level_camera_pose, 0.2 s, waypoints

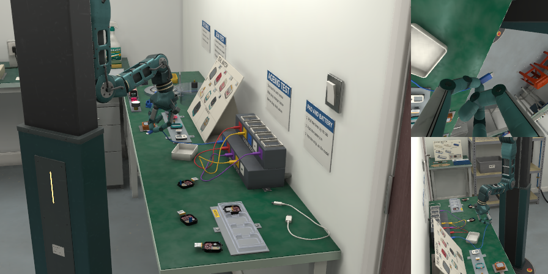R -185 659 1839, -36 93 -1, -93 -36 -4, 8, tips 0 -7 147, -18 -11 98, -7 4 148. Base. Camera 775, 0 35 94, 100 -1 0
R454665710464593499407464496008t500500500i500500500m500500500 B500500500

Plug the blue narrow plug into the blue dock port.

R455659711459591510409459506005t500510493i500500501m513493491
